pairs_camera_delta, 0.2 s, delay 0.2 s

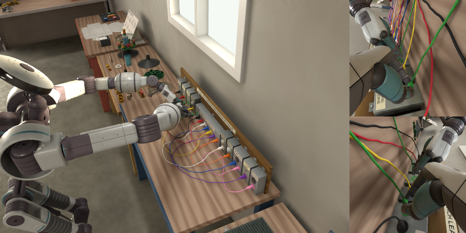R 101 -17 1885, 76 27 59, -36 -57 73, 0, tips 22 44 153, 24 72 155, 9 56 78. L 50 -96 1997, 77 29 57, -37 -53 77, 1, tips 23 -43 153, 24 -72 155, 9 -56 78. Base. Camera 1194, -7 -79 -61

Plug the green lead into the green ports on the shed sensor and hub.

R: position x=+1 y=+1 z=+1 rotation rx=+0.0 ry=+0.0 rz=+0.1 grip=+1 thumb thumb_x=+3 thumb_y=+7 thumb_z=-2 index index_x=+1 index_y=-6 index_z=-2 middle middle_x=+0 middle_y=-1 middle_z=+1 | L: position x=+0 y=+0 z=+2 rotation rx=+0.1 ry=-0.1 rz=-0.1 grip=-1 thumb thumb_x=+2 thumb_y=-7 thumb_z=-2 index index_x=+1 index_y=+6 index_z=-2 middle middle_x=+0 middle_y=+1 middle_z=+1 | base forward=+0 left=+0 turn_left=+0.0
